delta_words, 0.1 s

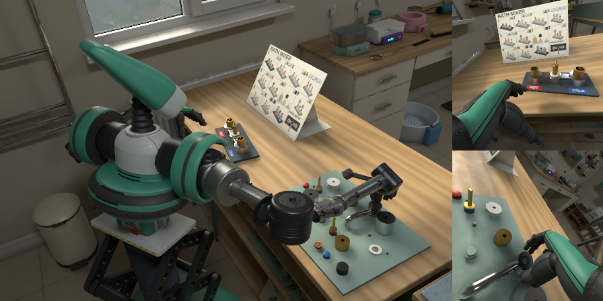R 386 879 877, -1 100 0, 40 1 91, 45, tips 15 17 124, 24 77 125, 6 77 125, -10 40 66, -21 39 59. L -219 853 1363, 36 89 -29, -70 5 -72, 96, tips 15 12 123, 21 -106 124, 4 -106 125, -13 -107 122, -28 -104 102. Base. Camera 927, -6 58 81, 100 10 0

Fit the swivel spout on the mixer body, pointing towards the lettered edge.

R down 3 tipaway 0 close 8t500504500i500495500m500495500r500500499l500500500 L right 0 B500500500
